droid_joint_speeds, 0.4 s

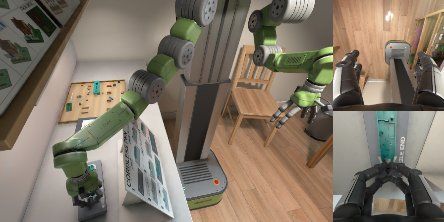R joints 53 35 16 31 150 98 0, 414 -631 61, 0 1 -100, -14 99 1, 0, tips 19 -8 145, 18 7 145, -18 6 145, -18 -5 145. L joints -5 -59 92 83 111 158 -154, 348 172 254, 0 0 -100, 0 -100 0, 126, tips 18 74 147, 18 -74 147, -18 -74 147, -18 74 147. Torso joints 824. Base. Camera 777 -472 734, -75 21 -63, 22 97 5

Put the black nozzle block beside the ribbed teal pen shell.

[0.00, 0.04, -0.08, -0.03, 0.05, -0.10, 0.04, 1.00, 0.000, 0.000, 0.000, 0.000, 0.000, 0.000, 0.000, 0.000, 0.000, 0.000, 0.000, 0.000, 0.00, 0.00, 0.00, 0.00, 0.00, 0.00, 0.00, 0.00, 0.000, 0.000, 0.000, 0.000, 0.000, 0.000, 0.000, 0.000, 0.000, 0.000, 0.000, 0.000, 0.000, 0.000, 0.000, 0.000]
